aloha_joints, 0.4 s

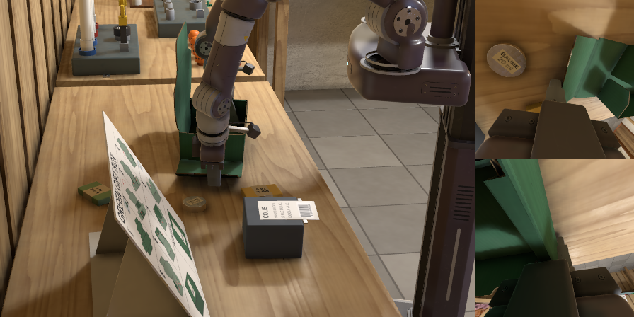R joints -10 74 0 80 1 46 2, 445 -119 821, -34 -4 -94, 11 -99 1, 13. L joints 23 48 36 79 37 27 -51, 427 278 832, 2 -28 -96, 11 -95 28, 0. Torso joints 783. Base. Camera 159 1744 1568, 13 -90 -42, -99 -16 2
[0.398, 0.836, 0.626, 1.387, 0.641, 0.467, -0.889, 0.00, -0.171, 1.298, -0.002, 1.388, 0.020, 0.804, 0.042, 0.14, 0.783, 0.000, 0.000, 0.000]

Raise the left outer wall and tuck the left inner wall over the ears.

[0.413, 0.754, 0.673, 1.394, 0.842, 0.671, -1.066, 0.48, -0.169, 1.331, -0.013, 1.349, 0.025, 0.859, 0.034, 0.09, 0.783, 0.000, 0.000, 0.000]
